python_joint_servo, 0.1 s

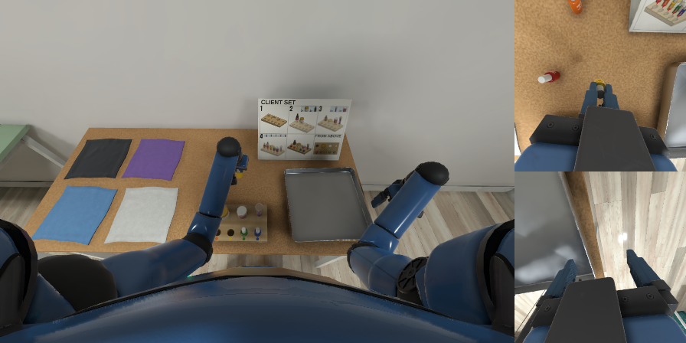R joints 43 15 100 0 -115 -43, 395 -512 116, 0 0 -100, 0 -100 0, 94. L joints -17 15 100 -2 -99 6, 555 80 124, 28 -5 -96, -18 -98 0, 15. Torso joints 715. Base. Head 0 58. Camera 100 -1 827, 53 0 -85, 0 -100 0
right.servo_j([0.756, 0.260, 1.750, 0.000, -2.011, -0.756])
right.gripper.move(0.094)
left.servo_j([-0.294, 0.256, 1.751, -0.034, -1.724, 0.099])
left.gripper.move(0.015)
torso.move(0.715)
base.move(0.000, 0.000, 0.000)
head.move(0.000, 1.011)

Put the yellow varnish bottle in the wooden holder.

left.servo_j([-0.300, 0.161, 1.925, -0.030, -1.811, 0.088])
left.gripper.move(0.000)
head.move(-0.001, 1.011)
